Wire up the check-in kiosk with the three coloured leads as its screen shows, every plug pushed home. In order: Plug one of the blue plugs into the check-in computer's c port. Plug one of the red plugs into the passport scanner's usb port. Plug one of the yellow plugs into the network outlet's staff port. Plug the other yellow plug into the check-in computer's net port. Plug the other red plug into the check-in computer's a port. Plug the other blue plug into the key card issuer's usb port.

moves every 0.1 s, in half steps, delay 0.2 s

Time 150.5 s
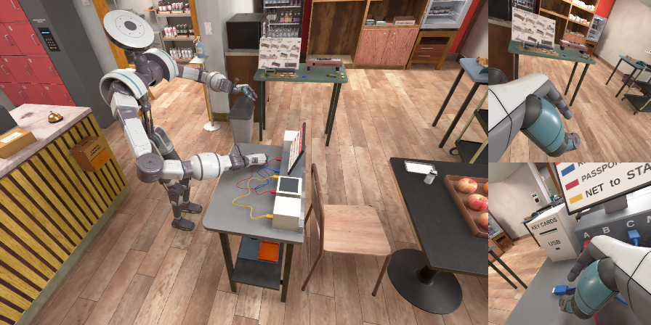C540 R512740547518556581598500478016t522532653i523584655m509554592e376680464 L508701679571567476468500405016t521468653i523416655m509446592e398682759

R500498500
hold
hold
hold
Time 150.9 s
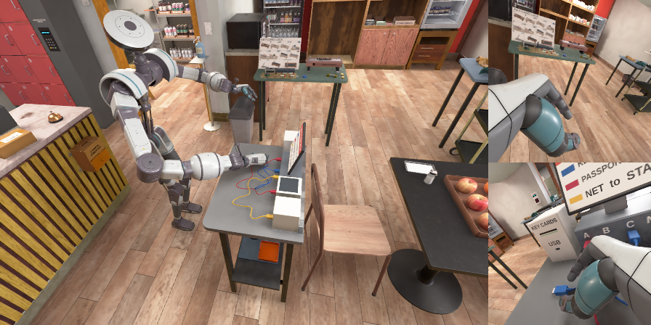C540 R512740547518556581598500478016t522532653i523584655m509554592e376680464 L508701679571567476468500405016t521468653i523416655m509446592e398682759

R504502509497504502500e510492500
R509500520495508503500e515496504
R510498529494508502500
R509502530489512502500
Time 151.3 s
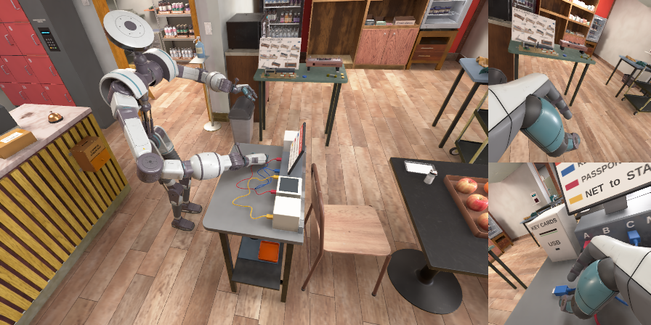C540 R512740548519557580597500477016t522532653i523584655m509554592e377679464 L508701679571567476468500405016t521468653i523416655m509446592e398682759

R509502528488518503500
R511502519488524503500e479588548
R511508517488522503500e485578549
R508518516488518503500
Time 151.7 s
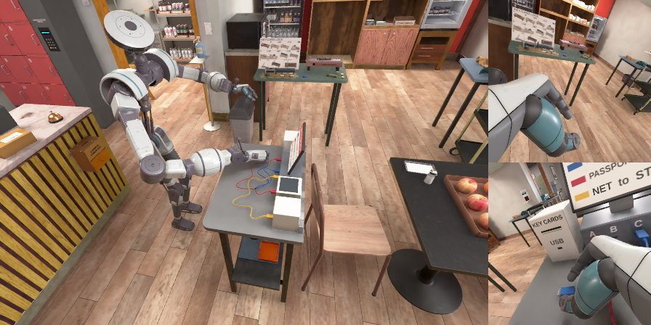C540 R515740554524562574595501468016t522532653i523584655m509554592e377688469 L508701679571567476468500405016t521468653i523416655m509446592e398682759

R505522511491512501500
R501524504
R491518501500500500500
R484510501502496499500
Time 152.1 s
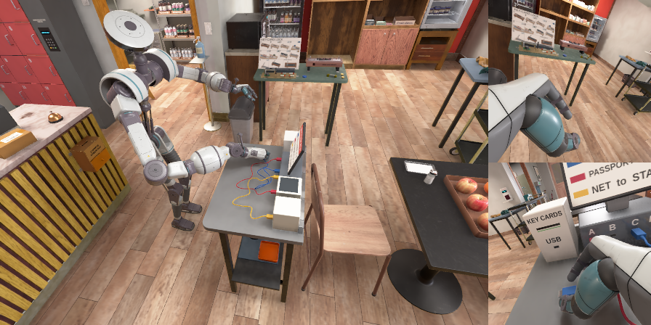C540 R517743557532568566590500457016t522532653i523584655m509554592e375700477 L508701679571567476468500405016t521468653i523416655m509446592e398682759

R479506502506486498500
R479508502512476497500
R484504498514474495500
R487504499512474497500
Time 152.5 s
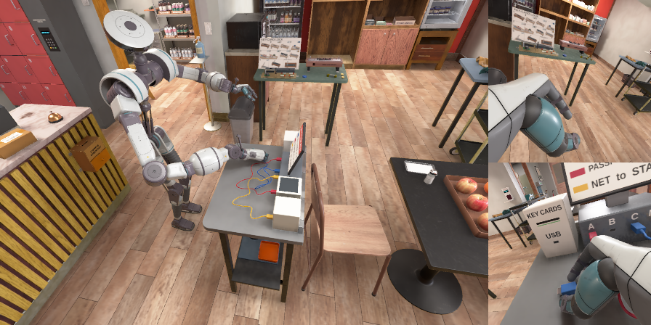C540 R514746557529567568592500460016t522532653i523584655m509554592e373700476 L508701679571567476468500405016t521468653i523416655m509446592e398682759

R491502497511478498500
R492498496509484499500
R494500495507488500500
R495502496504490499500e514476495
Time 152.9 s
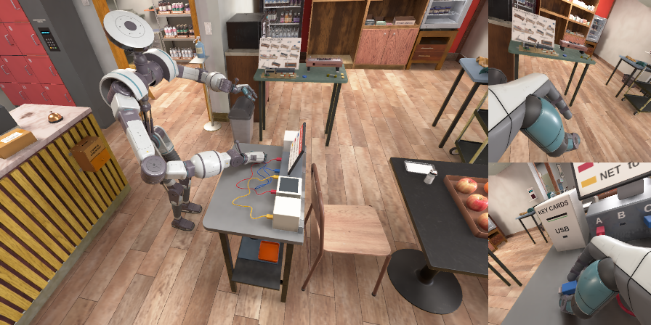C540 R510747558518560578597500477016t522532653i523584655m509554592e378685468 L508701679571567476468500405016t521468653i523416655m509446592e398682759

R494502499504490499500e495512503
R498504501504492499500e491526508
R506506498
R507506500
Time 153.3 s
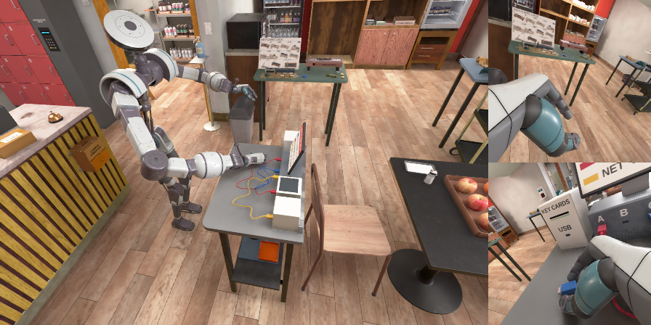C540 R509747557513557581599500484016t522532653i523584655m509554592e382679466 L508701679571567476468500405016t521468653i523416655m509446592e398682759

Rt498500500
hold
hold
R505502497497484499500i500499500e498532518
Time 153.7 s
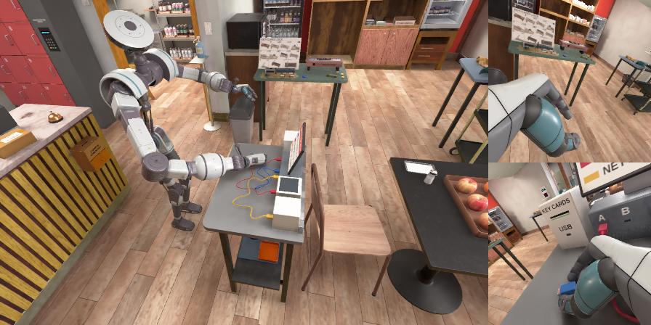C540 R510748557511556582599500486017t523532653i523584655m509554592e381682468 L508701679571567476468500405016t521468653i523416655m509446592e398682759

R512498492499468498500t498500500
R513502491500462500500t499507499i501493499m500500499
R513504491500464500500t500514497i502485496m500500496
R508502494500476500500t500520495i503481494
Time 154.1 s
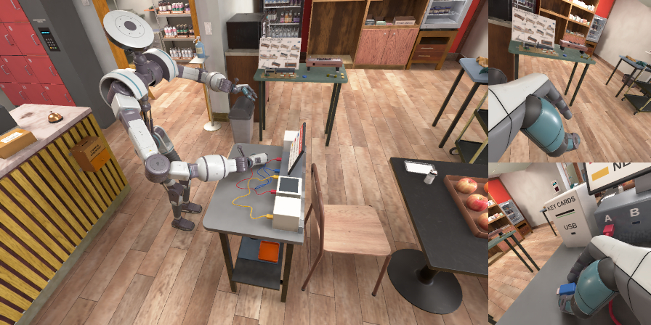C540 R510748556499556583600500501016t523532653i523583655m509554592e382688472 L508701679571567476468500405016t521468653i523416655m509446592e398682759

Rt500514496i502487496m500500496
Rt499506499i501495499m500500496
Rt498501500i500499501m500500496
Rt498498501i500501501m500500496
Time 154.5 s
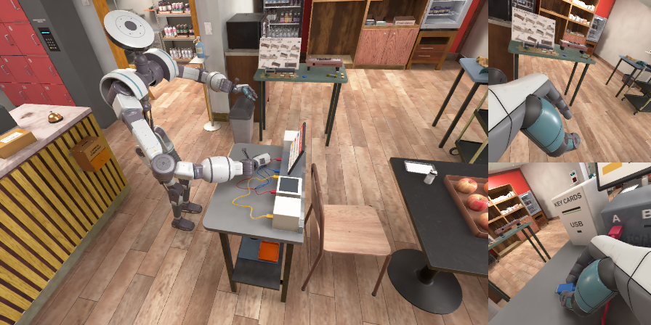C540 R511748555488556582599501515004t524540652i524575653m509554588e386692478 L508701679571567476468500405016t521468653i523416655m509446592e398682759

Rm500500496
Rt499500500i500499500m500500498
R500504500m500500501
Ri500499500m500500503
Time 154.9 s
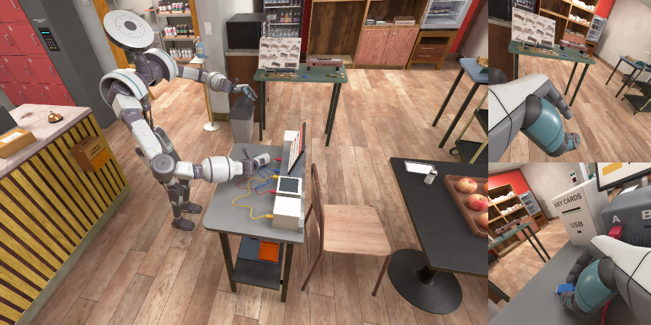C540 R511748555488556582599500515007t523539653i524577654m509555583e386692478 L508701679571567476468500405016t521468653i523416655m509446592e398682759

Rt498499500i499500500m500500504
Rm500500503
Rm500500503
R500504500i500501500m500500503
R500506500t498498501
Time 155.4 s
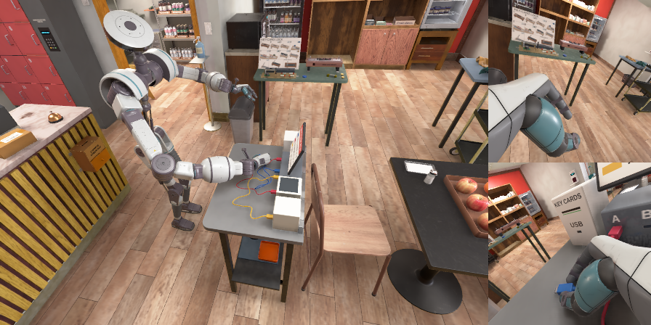C540 R511748555488556582599500515007t524538652i523577655m509554587e386692478 L508701679571567476468500405016t521468653i523416655m509446592e398682759

Rm499500502
Rm499500502
R499506503
hold
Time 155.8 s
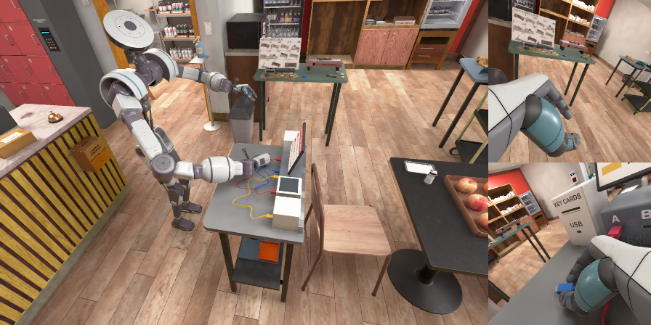C540 R511748555488556582599500515007t524539653i524578655m509554589e387692478 L508701679571567476468500405016t521468653i523416655m509446592e398682759

Rm500500501
hold
Re491522511
Re486538522
